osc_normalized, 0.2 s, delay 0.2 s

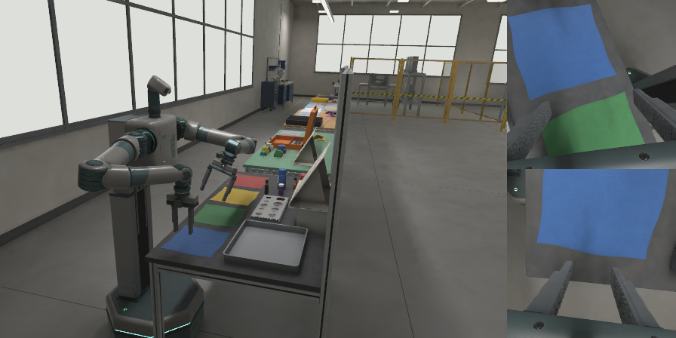R 390 -418 118, 0 0 -100, 100 -6 0, 59. L 415 -102 175, -30 -34 -89, -94 25 23, 128. Base. Camera 990 -1729 832, -21 93 -29, 97 23 3

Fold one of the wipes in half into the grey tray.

[0.000, 0.000, 0.000, 0.000, 0.000, 0.000, 0.08, -0.012, -0.068, -0.070, 0.118, -0.071, 0.038, -1.00, 0.000, 0.000, 0.000]
